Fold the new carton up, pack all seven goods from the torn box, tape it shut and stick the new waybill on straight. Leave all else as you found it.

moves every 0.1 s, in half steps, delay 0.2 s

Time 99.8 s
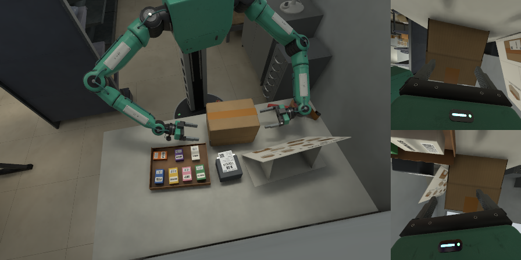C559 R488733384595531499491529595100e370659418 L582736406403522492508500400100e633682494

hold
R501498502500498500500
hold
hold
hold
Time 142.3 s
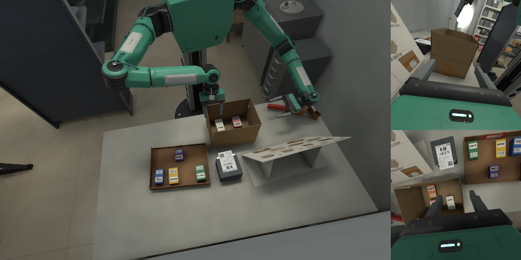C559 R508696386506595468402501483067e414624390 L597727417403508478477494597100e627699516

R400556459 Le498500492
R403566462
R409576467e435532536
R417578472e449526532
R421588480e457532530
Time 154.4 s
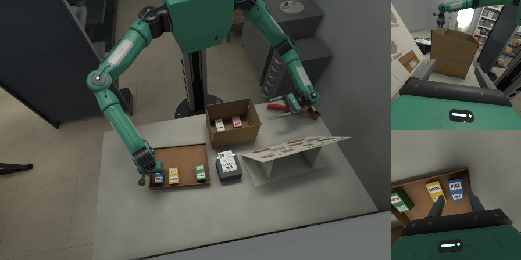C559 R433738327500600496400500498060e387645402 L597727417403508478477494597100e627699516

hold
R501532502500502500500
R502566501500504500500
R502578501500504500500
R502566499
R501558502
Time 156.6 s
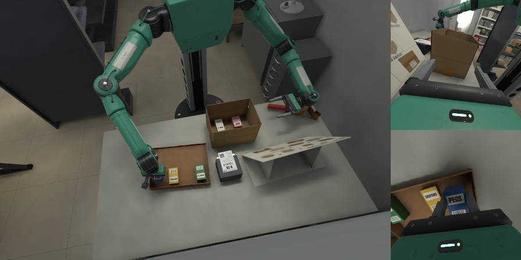C559 R433748326500600496400500501045e391649400 L597727417403508478477494597100e627699516

hold
R525454520
R550410542
R569394557498498501500
R578406565
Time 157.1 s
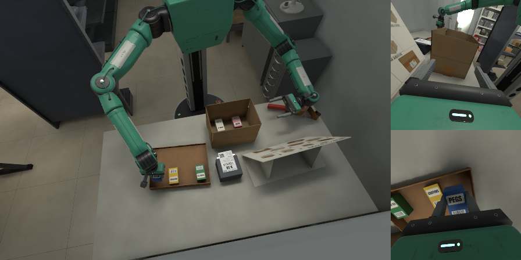C559 R435742328500600497400500501045e389647401 L597727416403508478477493597100e627699516

R586418566502498499500
R589426568502496499500
R594432570502494499500e523474485
R595438574500494500500e532472480
R598442577500494500500
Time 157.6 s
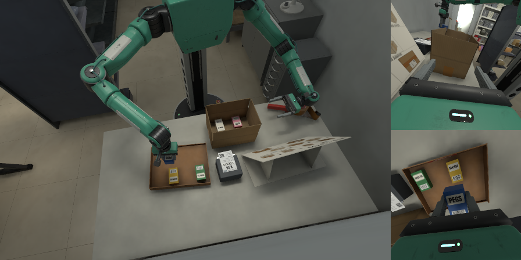C559 R455719343500600496400500500045e386636402 L597727417403508478477493597100e627699516

R598448577500492500500
R600450577502492499500
R600458579502492499500
R600462579500492500500e571484471
R603464580500492500500e583480471
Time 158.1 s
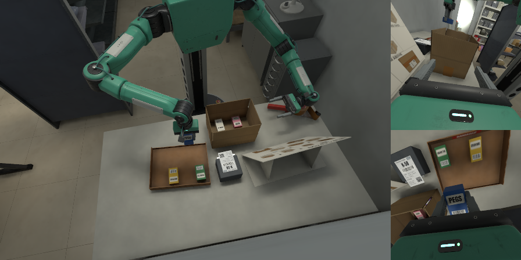C559 R481705362500600496400500493045e395631396 L597727417403508478477494597100e627699516

R601470581500492500500e588484472 Le498502494
R602478583500492500500e597490475
R602480578500494500500
R604492582502494499500
R603500580502496499500
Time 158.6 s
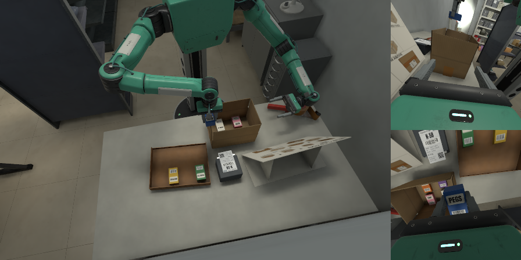C559 R508697383500600496401500486045e416626390 L598726417403508478477494597100e627699516

R603514580500496500500
R595538574
R584562565
R556588542
R530602518
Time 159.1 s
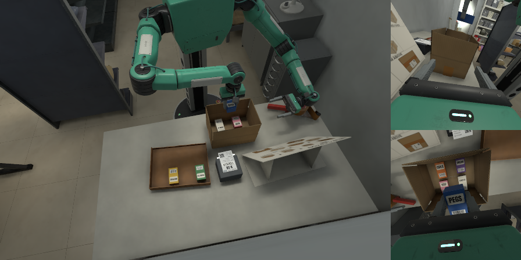C559 R535700403499600496402499483045e445629387 L598727417403508478477494597100e627700516

R516612504e528564510
R515614502e527562513
R517606508499500498500e530562516
R518598511e530562518
R514580511e526552517
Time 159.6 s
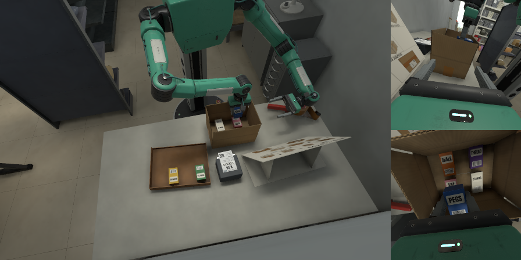C559 R545726409500600497401499483045e458644390 L597727417403508478477494597100e627699516

R507568508e519542515
R502556506
R499548502
R498528501
hold
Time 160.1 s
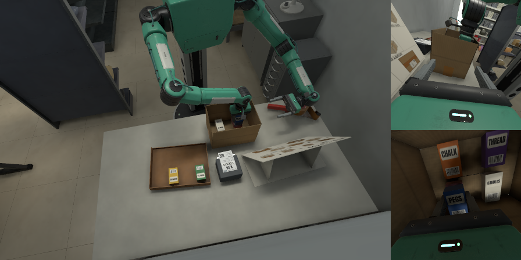C559 R549746411500600497402499483045e465656395 L598727417403508478477494597100e627699516

R498498501
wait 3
R496498501
R494498500
hold
hold
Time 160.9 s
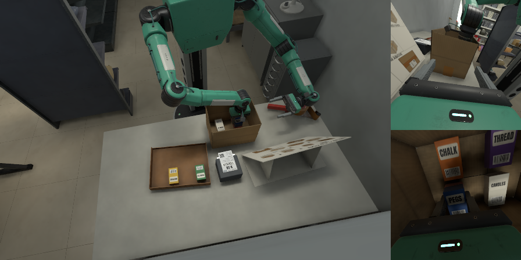C559 R549751411500600496402500483045e465659395 L598727417403508478477494597100e627699516

hold
R499498502500500500510
R499498502500500500509
hold
hold
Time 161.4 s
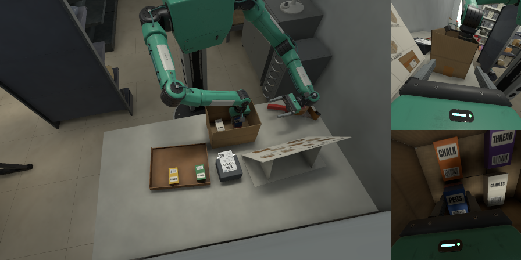C559 R548751411500600497402500483055e465659395 L598727417403508478477494597100e627699516

R498492501
R498464501
R496434499
R486412494
R474404489
R471396488
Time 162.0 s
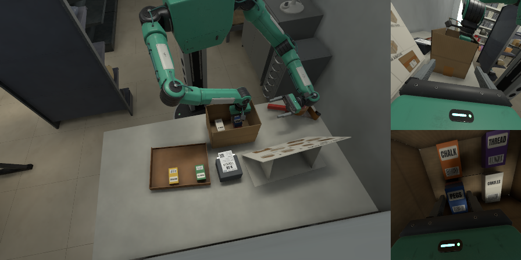C559 R548745411500600496402500483054e464655394 L598727417403508478477494597100e627699516

R472392491e466436483
R474390495e469434486
R471392502503498497500e461442489
R441426528521486487500e411480489
R408460554539474476517e360514493
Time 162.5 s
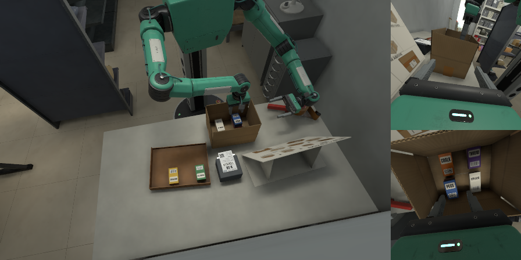C559 R542718408501600496402500483054e454639389 L598727417403508478477494597100e627699516

R391480561546470466500e327544507
R394480558544472458500
R403480547540478451500
R411480537534482446500
R417482522526490440500
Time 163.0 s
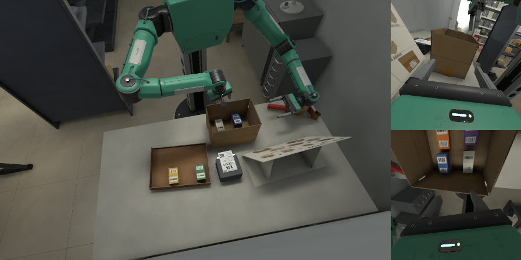C559 R521706419521594527410529468071e419642389 L597727417403508478477494597100e627699516

R424482510521496436500
R430484496512506436500
R438484481504516436500
R444486466494526439500
R448490453487534443500
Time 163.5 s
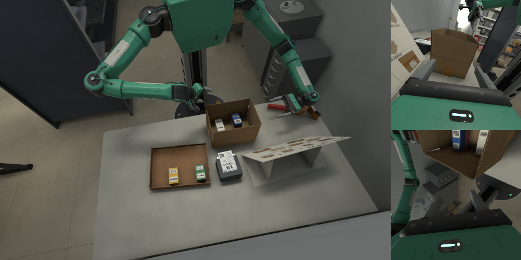C559 R501701424561564546441576472071e376653412 L597727417403508478477494597100e627699516

R455494438479540452500
R460500428476546461500
R462506422473552473500
R464510415470556484500
R465514408470558498500
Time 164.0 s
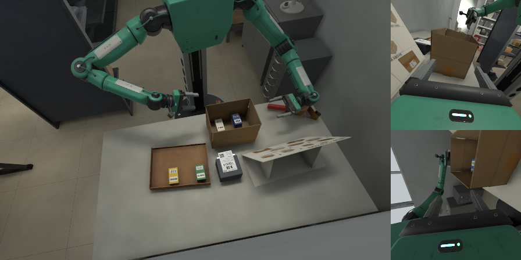C559 R488698410594531516474593473071e354653436 L597727417403508478477494597100e627699516

R465520402472560510500
R466526398475560522500
R466528398480556531500e514508477
R466532393485552540500e528504452
R466540398493546548500e535508442
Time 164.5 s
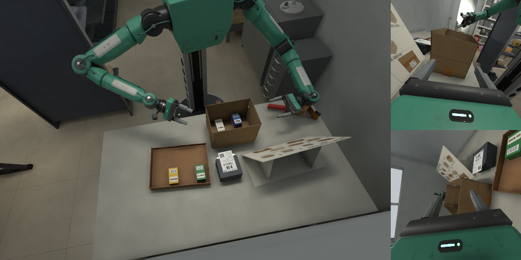C559 R479703386588530462457584466071e351657445 L597727417403508478477494597100e627699516

R464544400502540556500e545512433
R464548406511532559500
R465552408520522561500
R464552415528514559500
R464554421537506554500
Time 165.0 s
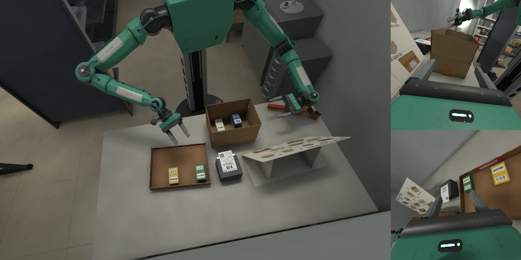C559 R469713359548558434417554487071e360658430 L597727417403508478477494597100e627699516

R464556427544498550500
R462558434548490544500
R462558440553484537500
R459558447556478527500
R462556455557476517500
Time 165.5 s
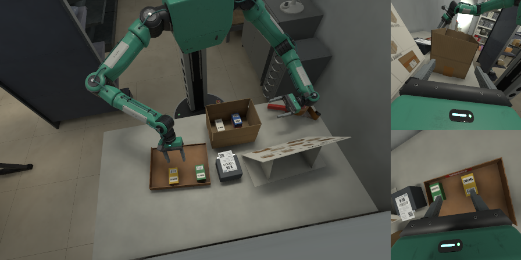C559 R460728339511590459401511499071e378658412 L597727417403508478477494597100e627699516

R473538473540482509500
R489514491
hold
hold
R499498502500500500500
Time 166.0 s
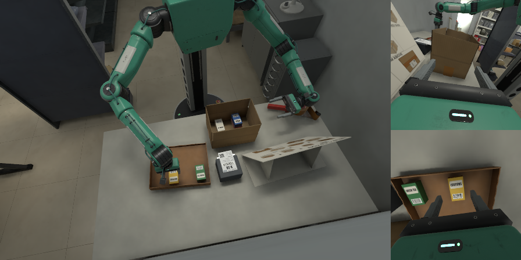C559 R453740329501600497401500485071e395661402 L597727416403508478477493597100e627699516

hold
R500512500500502500500
R497542503500506500500
R496566507500508500500
R498570507500508500500
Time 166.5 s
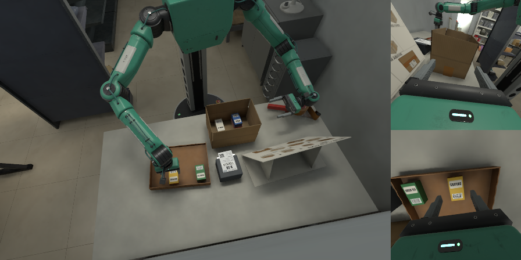C559 R452741329500600497401500485071e395661402 L597727417403508478477493597100e627699516

R499564502
R498558501
R499546502498500501500
R499524502
hold
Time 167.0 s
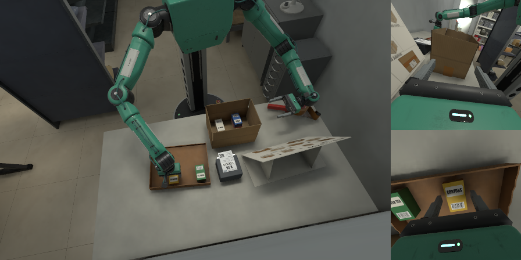C559 R452758330500600497400500490071e401669402 L597727417403508478477494597100e627699516

hold
R499496502500500500475
hold
R501498502
hold
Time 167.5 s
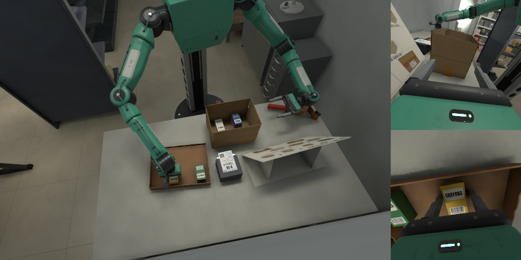C559 R452761330500600497400500490059e402671403 L597727417403508478477494597100e627699516

R501492502
R501476502
R498450501
R499422502e477462494
R499420502
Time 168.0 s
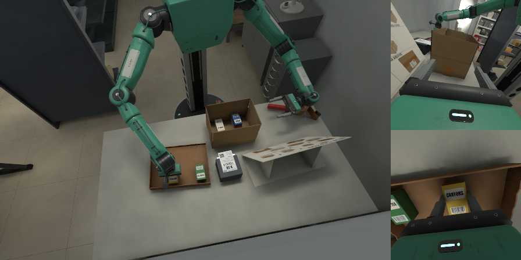C559 R452758330500600497400500490051e401670403 L597727417403508478477493597100e627699516

R499450502
hold
hold
hold
hold
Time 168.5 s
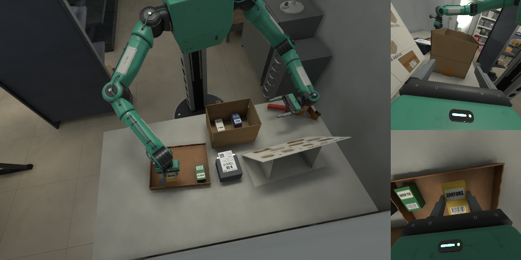C559 R452746330500600497400500490051e396663402 L597727417403508478477494597100e627699516

hold
R501498504
hold
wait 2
R520462538501500498500
R539426576503500495500
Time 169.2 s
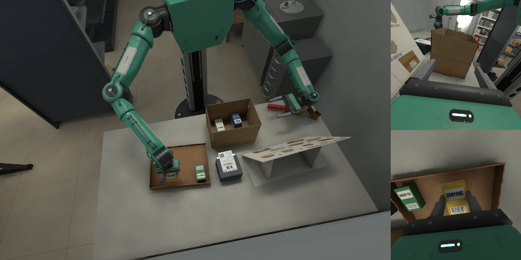C559 R452746330500600497400500490051e396663402 L597727417403508478477493597100e627699516

R553408593503498495500
R559412593503498495500
R565416587505498494500
R571420583e503476491
R576422582504498499500
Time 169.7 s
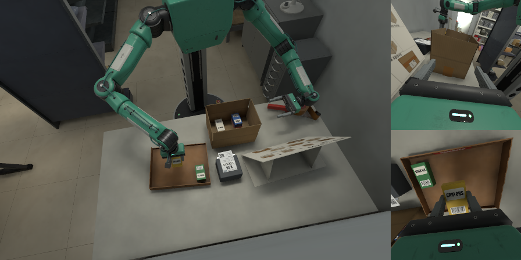C559 R462730347503600498401503489051e388658405 L597727417403508478477494597100e627699516

R581426582504498499500
R587430583504498499500
R591436582
R596446578502496499500
R598454577
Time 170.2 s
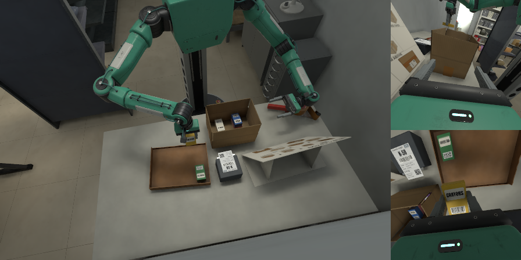C559 R482711367505600500401505488051e392654401 L597727417403508478477494597100e627699516

R600464579501496502500e590494465
R604472582
R602490583497498503500
R600506583497496505500
R593526583495496506500
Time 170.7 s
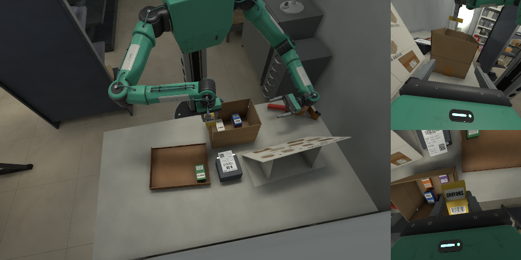C559 R508701387504600501401504485051e413653393 L597727417403508478477494597100e627699516

R582546578495498504500
R542574550496498501500
R501596516
R474612497
R472612496
